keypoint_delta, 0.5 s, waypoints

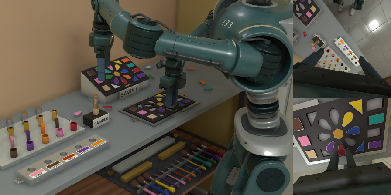R 125 797 1680, 0 100 0, 64 1 77, 23. L -112 548 1388, 0 100 0, -6 0 -100, 110. Base. Camera 1672, 1 42 91, 100 -3 0

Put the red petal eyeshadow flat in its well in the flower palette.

R499506499503500506498500498 L500500500 B500500500
